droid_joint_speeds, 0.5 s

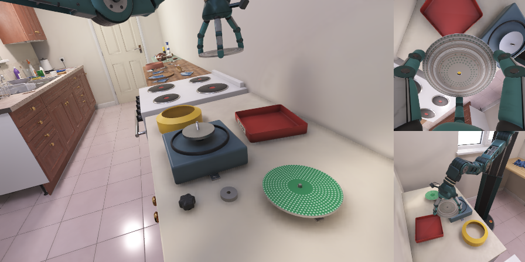R joints 14 65 48 -10 -74 -165, 700 -167 1179, 1 0 -100, -87 49 0, 143, tips 0 -81 153, 69 40 153, -68 39 153. Torso joints 813. Base. Camera 55 -549 1263, 69 58 -45, 58 -80 -15

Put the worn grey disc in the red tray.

[-0.01, -0.11, 0.29, -0.01, -0.16, -0.02, 0.13, 0.000, 0.000, 0.000, 0.000, 0.000, 0.000, 0.000, 0.000, 0.000, 0.000, 0.142, -0.012, -0.363]
